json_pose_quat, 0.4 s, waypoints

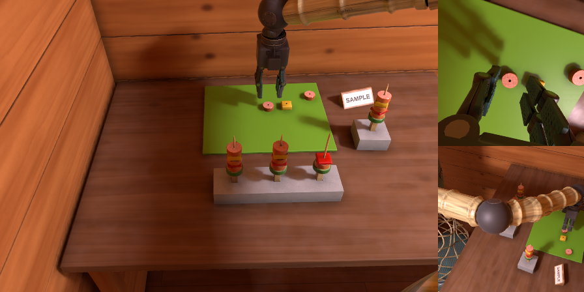R 876 -232 78, 1 0 -100, -36 -93 -1, 43. Base. Camera 128 192 725, 66 -23 -72, -36 -93 -4
{"arm": {"position": [0.876, -0.232, 0.078], "rotation": [0.002, -0.983, 0.184, -0.003], "gripper": 0.043}, "base": [0.000, 0.000, 0.000]}

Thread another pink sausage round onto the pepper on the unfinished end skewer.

{"arm": {"position": [0.877, -0.232, 0.030]}}
